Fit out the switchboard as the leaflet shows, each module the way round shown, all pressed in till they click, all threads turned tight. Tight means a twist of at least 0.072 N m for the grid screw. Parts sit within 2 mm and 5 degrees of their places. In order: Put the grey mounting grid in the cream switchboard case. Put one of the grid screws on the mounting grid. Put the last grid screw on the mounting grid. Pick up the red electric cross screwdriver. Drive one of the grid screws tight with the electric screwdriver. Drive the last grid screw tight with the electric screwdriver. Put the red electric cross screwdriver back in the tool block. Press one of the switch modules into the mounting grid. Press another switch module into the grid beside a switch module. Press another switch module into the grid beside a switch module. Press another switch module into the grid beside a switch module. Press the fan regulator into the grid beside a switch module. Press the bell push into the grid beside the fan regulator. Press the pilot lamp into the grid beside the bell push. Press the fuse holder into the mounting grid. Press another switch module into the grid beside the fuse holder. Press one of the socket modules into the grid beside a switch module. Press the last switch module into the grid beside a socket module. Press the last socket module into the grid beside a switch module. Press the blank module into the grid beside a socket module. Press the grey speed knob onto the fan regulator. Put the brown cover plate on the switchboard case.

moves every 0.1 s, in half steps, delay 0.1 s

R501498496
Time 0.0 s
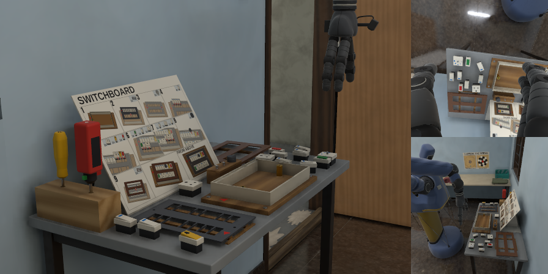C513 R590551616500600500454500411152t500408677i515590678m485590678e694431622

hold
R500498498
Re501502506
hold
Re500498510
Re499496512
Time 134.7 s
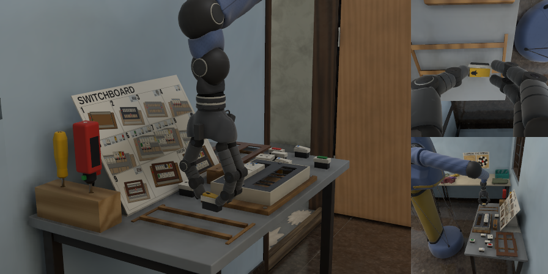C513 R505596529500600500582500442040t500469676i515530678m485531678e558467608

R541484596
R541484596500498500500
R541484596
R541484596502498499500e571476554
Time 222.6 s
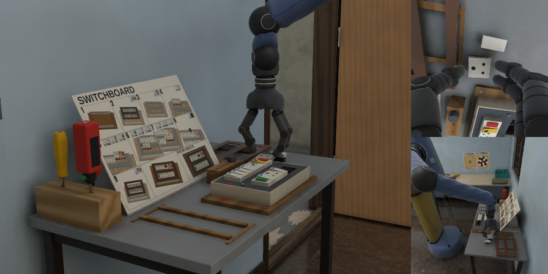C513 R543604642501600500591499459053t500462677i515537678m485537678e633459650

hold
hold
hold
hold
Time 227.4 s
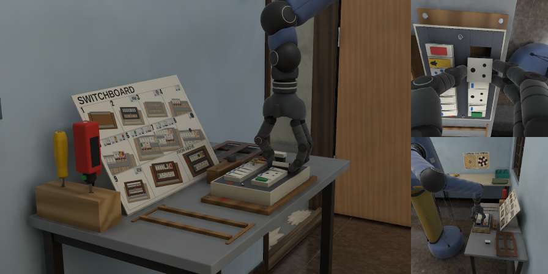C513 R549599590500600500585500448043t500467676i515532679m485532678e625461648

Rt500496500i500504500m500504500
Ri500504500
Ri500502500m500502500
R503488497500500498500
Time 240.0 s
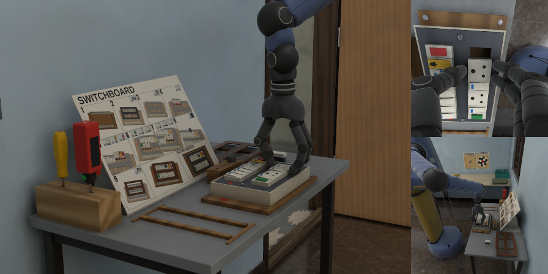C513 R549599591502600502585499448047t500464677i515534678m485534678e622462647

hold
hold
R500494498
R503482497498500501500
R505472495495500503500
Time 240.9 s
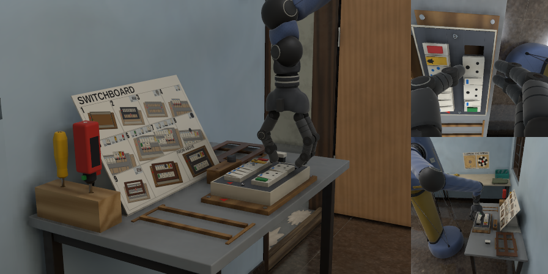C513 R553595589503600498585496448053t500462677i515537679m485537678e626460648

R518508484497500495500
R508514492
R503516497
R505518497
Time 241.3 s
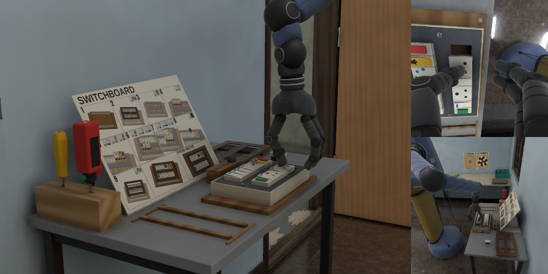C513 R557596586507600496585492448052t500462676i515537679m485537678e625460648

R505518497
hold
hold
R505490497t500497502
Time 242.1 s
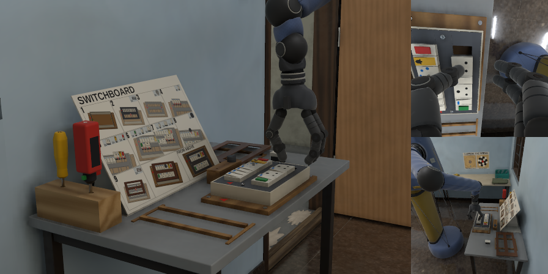C513 R557592587506600496585492448054t500460677i515537679m485537678e628458649

R497500583501500502500t500501499e543484510
R497510598501500502500
R496510604503500503500
R494510603503500505500
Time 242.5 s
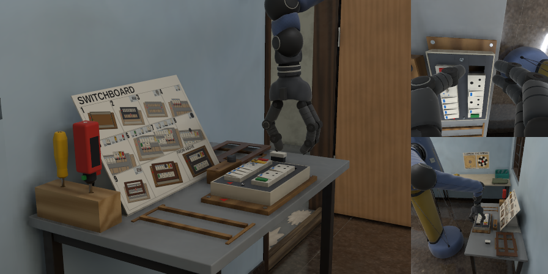C513 R556590601506600496585493448053t500462677i515537679m485537678e636455651

R496510604503500505500
R498510604505500503500
R496510602505500503500e518496502
R495510600503500505500e516498502
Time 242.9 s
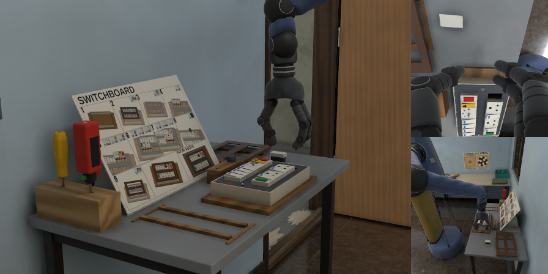C513 R555594628503600498585496448053t500462676i515537679m485537678e643455652

R496508594503500505500e514500501
R499506572
R499502549503500503500
R499500522
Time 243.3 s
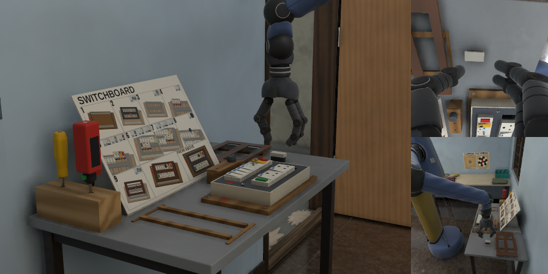C513 R554596648501600499585498448053t500462676i515537679m485537678e646454652

hold
R500496498
hold
R500502498
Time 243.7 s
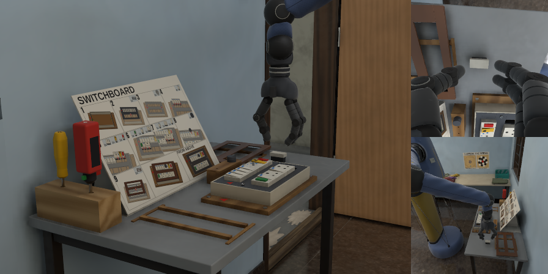C513 R553597651500600499585500448053t500462676i515537679m485537678e646454652

R501522496
R501542496
R500544498
R500532500502500500500
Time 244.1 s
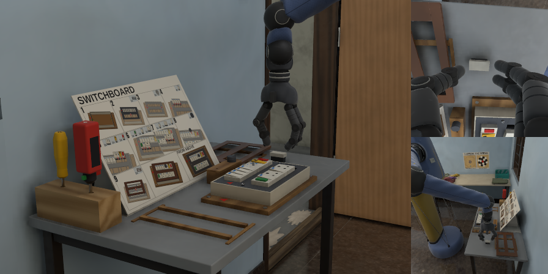C513 R553602651500600499585499448053t500462676i515537679m485537678e644457652

R501516496
hold
hold
hold
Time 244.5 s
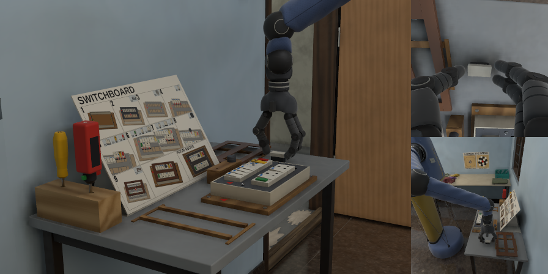C513 R553607651500600500585500448053t500462676i515537679m485537678e643459651

Rt500504500i500495500m500495500
Rt500505500i500494500
Rm500494500
Rt500505500i500494500m500494500
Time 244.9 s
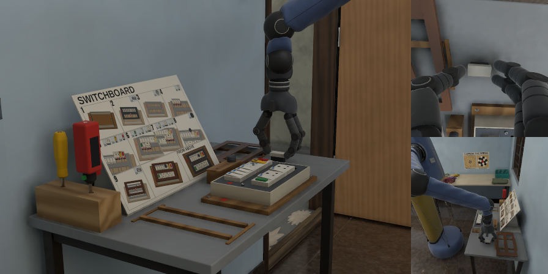C513 R553607651500600500585500448047t500464676i515534679m485534678e643459651

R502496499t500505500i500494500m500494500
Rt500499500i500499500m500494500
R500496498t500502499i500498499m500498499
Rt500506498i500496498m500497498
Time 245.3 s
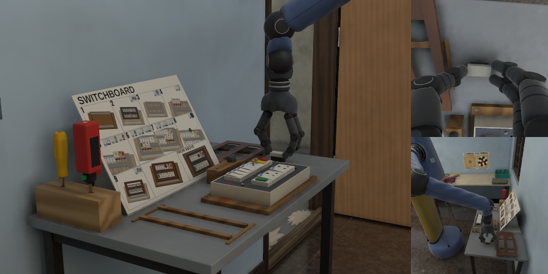C513 R553607651500600500585500448041t500467677i515530679m485530679e643459651

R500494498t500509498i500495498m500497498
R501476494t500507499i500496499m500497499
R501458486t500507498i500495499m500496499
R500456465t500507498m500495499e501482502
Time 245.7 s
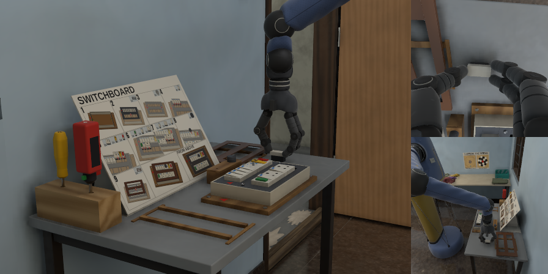C513 R553605651500600500585500448040t500467676i515530678m485530678e644458651

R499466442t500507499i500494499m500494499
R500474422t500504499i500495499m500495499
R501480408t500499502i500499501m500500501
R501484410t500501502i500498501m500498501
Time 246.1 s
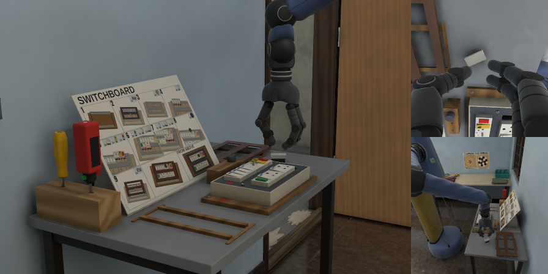C513 R553598642500600501585500448027t500474675i515524677m485524677e645455652

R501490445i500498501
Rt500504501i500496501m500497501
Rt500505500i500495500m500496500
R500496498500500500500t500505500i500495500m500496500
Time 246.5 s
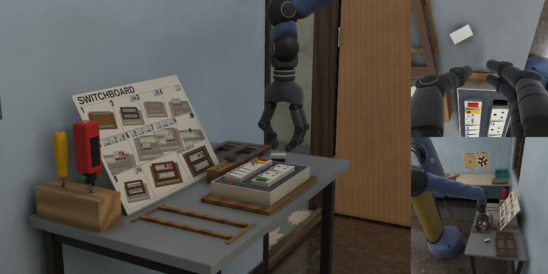C513 R554596628500600501585500448023t500476677i515521678m485522678e644456652

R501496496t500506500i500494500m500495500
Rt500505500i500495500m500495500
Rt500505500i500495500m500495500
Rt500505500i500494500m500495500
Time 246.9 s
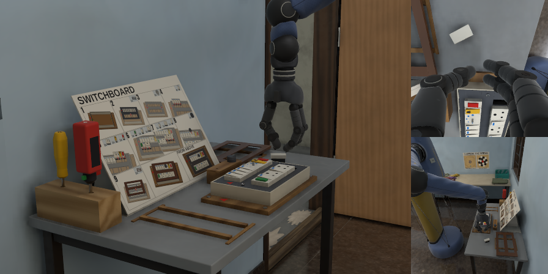C513 R554596628500600501585500448011t500483677i515515678m485517678e644456652

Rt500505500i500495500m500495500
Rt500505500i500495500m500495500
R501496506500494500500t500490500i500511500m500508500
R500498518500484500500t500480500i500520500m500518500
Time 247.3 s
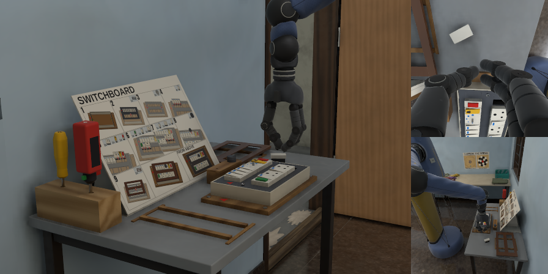C513 R554596628500600501585500448000t500488677i515509678m485512678e644456652

R500498535500474500500t500474500i500524500m500525500
R499498549500462500500i500520500
R499498555500456500500
R499500555500458500500
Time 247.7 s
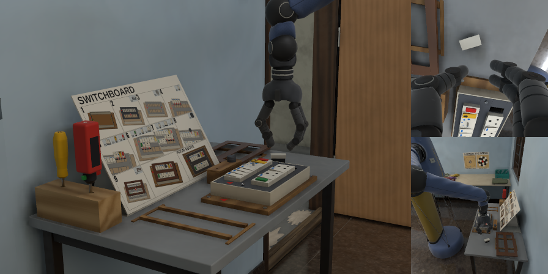C513 R553596635500600500594500465044t500465677i515531678m485532678e645455652

R499500547500464502500
R498498534501474502500
R500496518502484500500
hold
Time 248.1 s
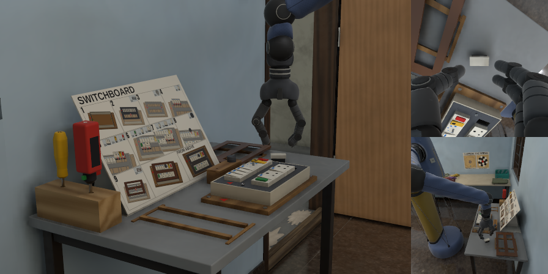C513 R553597645500600499599500490052t500462677i515537678m485537678e645454652

R500496498
hold
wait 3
R502496499
hold
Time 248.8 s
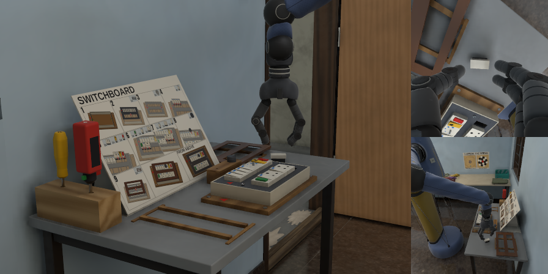C513 R553597647500600500600500495053t500462677i515537678m485537678e645454652

hold
hold
R501520496e484506498
R501544496e476518496
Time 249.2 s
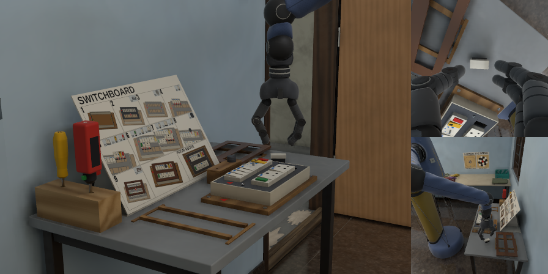C513 R553597647500600500600500494053t500462677i515537678m485537678e645454652

R500546498
R502534499
R502514499
R503502497
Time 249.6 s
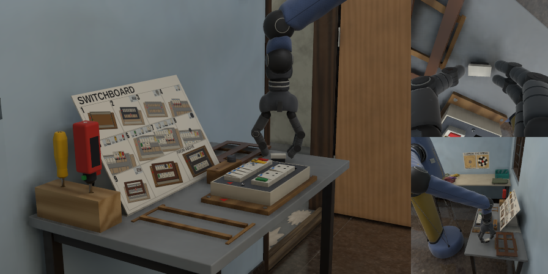C513 R553607647500600500600500495053t500462677i515537678m485537678e641457651

hold
hold
Rt500505500i500495500m500496500
Ri500494500m500495500
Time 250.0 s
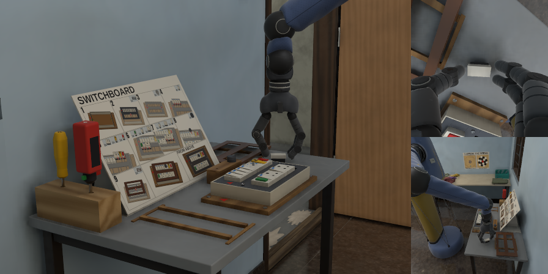C513 R553607647500600500600500495053t500462677i515537678m485537678e641457651

Rt500505500m500495500
Rt500506500i500494500m500495500
Rt500505500i500494500m500495500
Rt500501500i500499500m500499500
Rt500503499i500498499m500498499
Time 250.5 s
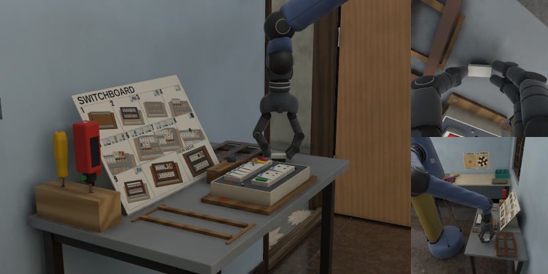C513 R553607647500600500600500495041t500468677i515530679m485531678e641457651

Rt500507498i500496498m500496499
R501494496t500509497i500493498m500494498
R501476494500502500500
R501456486500504500500t500509498m500493499
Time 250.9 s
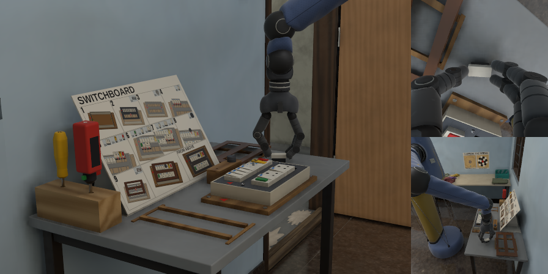C513 R553606647500600500600500494040t500469677i515530678m485531678e642457651

R501450461500510500500t500508498
R499456434500518500500
R500462414500524500500
R502466404500528498500
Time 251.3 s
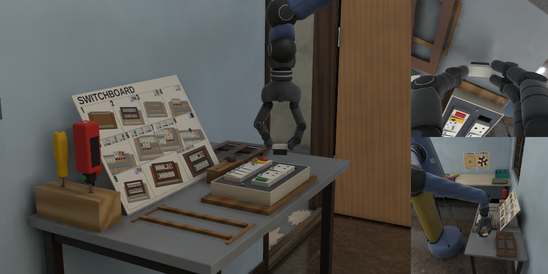C513 R553597637499600500599501484039t500469677i515530678m485531678e645454652

R501466400499528498500e482498498
R502468398498528500500e478496497
R500468397498528500500
R501470400499528498500
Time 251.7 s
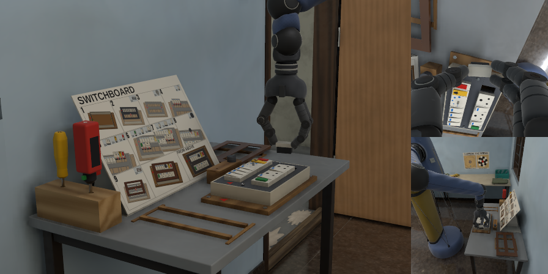C513 R554590615499600500593501463039t500469677i515530678m485531678e642453652

R501480416500524498500
R503494435500518500500
R501512461498510500500
R501522480498504500500
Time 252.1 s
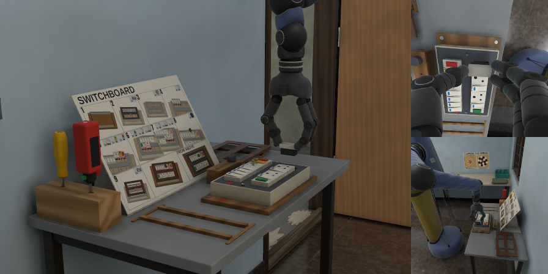C513 R554588599500600501586501449039t500469677i515530678m485531678e637455651

R500518490
hold
hold
hold
R500506500e498500500
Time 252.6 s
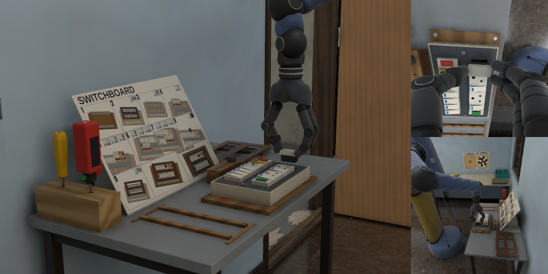C513 R554591598500600500585500448039t500469677i515530678m485531678e635457650

R498518500
R499522498498500500500
R500522498
R502522499
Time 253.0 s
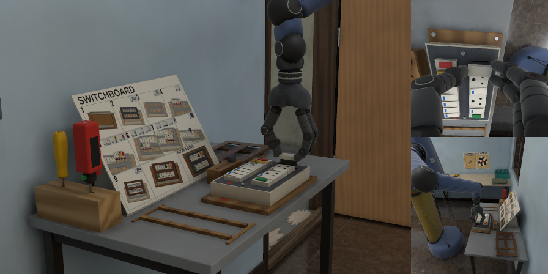C513 R553594598500600500585500448039t500469677i515530678m485531678e634459650

R502518499
R500508498501500502500
hold
hold
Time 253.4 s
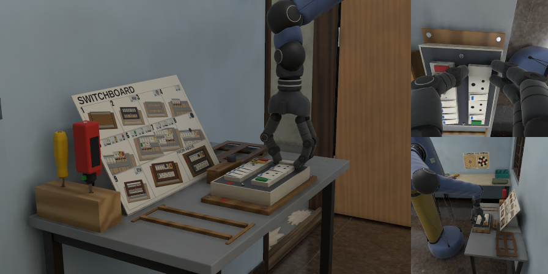C513 R553599598500600499585500448039t500469677i515530678m485531678e633461650

Rt500506498i500495499m500495498
Rt500502500i500498500m500498500
Rt500499500i500501500m500501500
Rt500498500i500502500m500502500
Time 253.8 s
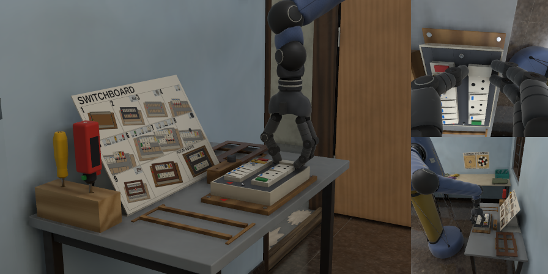C513 R553599598499600499585500448040t500468677i515530678m485531678e634461650

Rt500497500i500504500m500503500
Rt500496500i500504500m500504500
Rt500495500i500505500m500505500
hold
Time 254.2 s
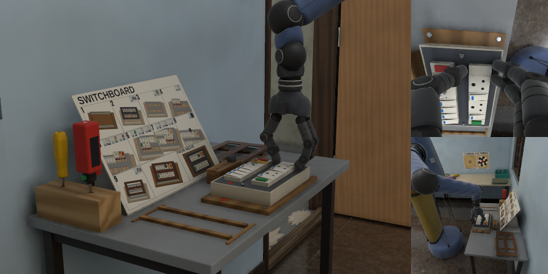C513 R553599598499600499585500448046t500465677i515534678m485534678e634461650

Rm500502500
hold
R503496497
R505484495500500498500
R510470492499500496500
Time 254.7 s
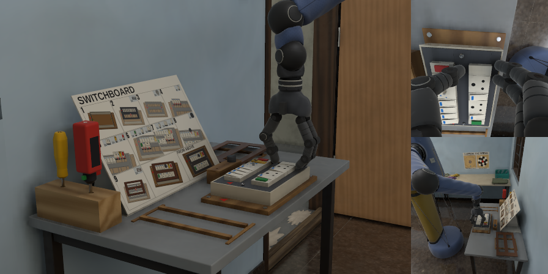C513 R554599598499600499585500448053t500462677i515537678m485537678e634461650

R525476481496500491500
R539490474495500488500
R535504475496500491500e498502500
R520512486497500495500
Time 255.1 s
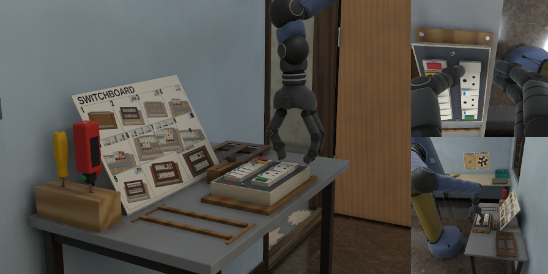C513 R559595595505600497585494448053t500461677i515537678m485537678e634459650

R508516492
R503516497499500498500
R505516497
hold
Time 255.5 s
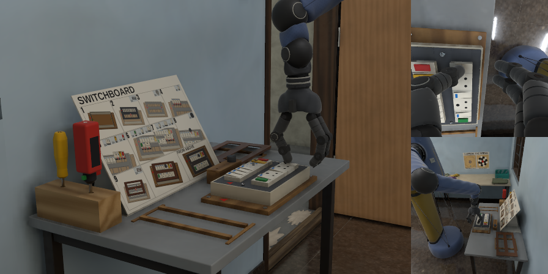C513 R561597593506600496585493448054t500461676i515537678m485537678e634460650

R505514495
hold
R505510497t500502501i500495500m500495500
R505490497t500509501m500494500
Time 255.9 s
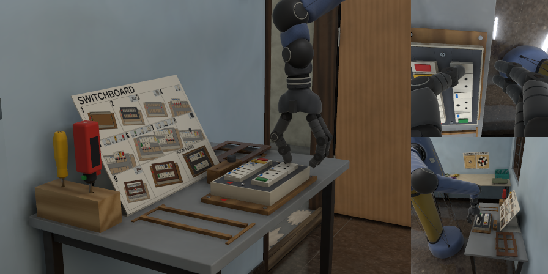C513 R561597593505600497585494448053t500462676i515537678m485537678e634460650

R502468499i500494500
R486454505t500505500i500494500m500494500
R472456512500500500500i500499500m500499500
R450476527502500500500t500503499i500496499m500496499e472486495
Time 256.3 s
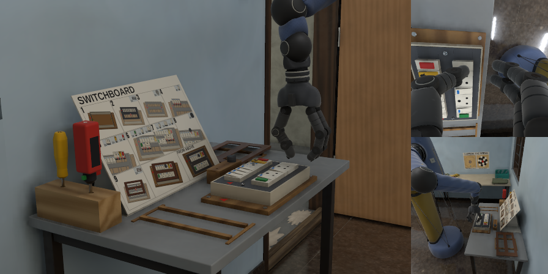C513 R560592594507600495585492448039t500470677i515531678m485531678e635458650

R429496539501500502500t500502500i500497500m500498500e459494492
R415506548503500503500t500503499i500497499m500497499e453498491
R414508551503502505500t500505499i500496499m500495499e453504489
R413504553503502505500t500499500i500499500m500499500
